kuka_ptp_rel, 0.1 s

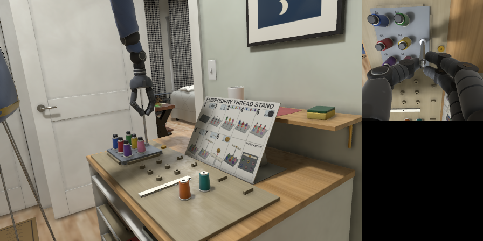R joints 125 -7 -145 106 -27 21 -166, 685 94 216, -1 -1 -100, 100 5 -1, 5, tips 0 -14 177, 15 14 178, -15 13 178. Torso joints 819. Camera 344 -1099 422, 40 89 -21, 90 -42 -8

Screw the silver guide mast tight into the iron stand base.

PTP_REL {A1 -0.46, A2 0.44, A3 0.57, A4 -0.09, A5 -0.79, A6 -0.17, A7 1.16}
GRIP(0.5)
SET_thumb({thumb_x 0.0, thumb_y -4.2, thumb_z 0.2})
SET_middle({middle_x 0.0, middle_y -1.5, middle_z 0.1})
SET_torso({t1 1.1})
